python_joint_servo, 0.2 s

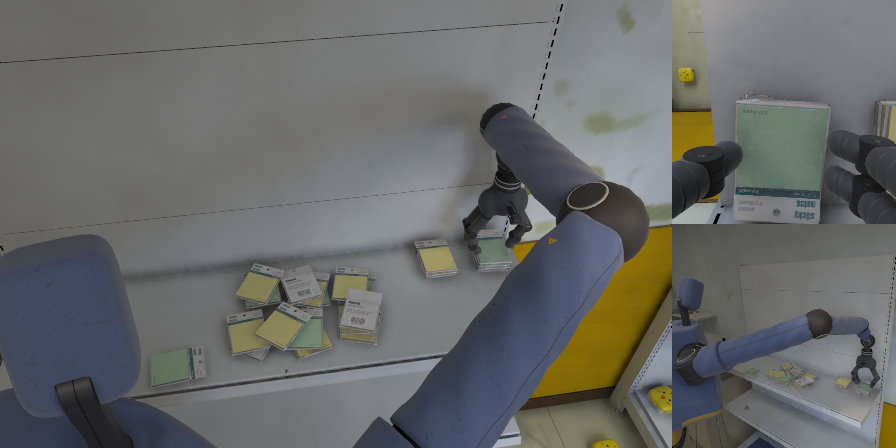R joints 113 26 -129 68 -71 29 15, 968 -321 70, 0 0 -100, -42 91 0, 62, tips 0 -43 177, 15 42 178, -15 42 178. Torso joints 879. Base. Camera -138 -337 1082, 69 27 -67, 35 -94 -1
arm.servo_j([1.968, 0.461, -2.254, 1.185, -1.232, 0.503, 0.256])
arm.gripper.move(0.062)
arm.move_thumb(0.000, -0.043, 0.177)
arm.move_index(0.015, 0.042, 0.178)
arm.move_middle(-0.015, 0.042, 0.178)
torso.move(0.879)
base.move(0.000, 0.000, 0.000)

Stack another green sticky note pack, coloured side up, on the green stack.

arm.servo_j([1.986, 0.458, -2.253, 1.181, -1.250, 0.517, 0.238])
arm.gripper.move(0.064)
arm.move_thumb(0.000, -0.044, 0.177)
arm.move_index(0.015, 0.043, 0.178)
